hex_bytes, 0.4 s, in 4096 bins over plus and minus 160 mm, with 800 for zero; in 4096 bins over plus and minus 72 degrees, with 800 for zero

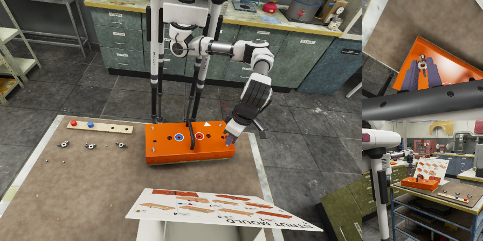R 234 528 374, 0 100 0, -64 0 -77, 17. Base. Camera 649, 7 76 65, 100 -10 0

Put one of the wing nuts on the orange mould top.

80C8078E97ED7F8801FED800800800
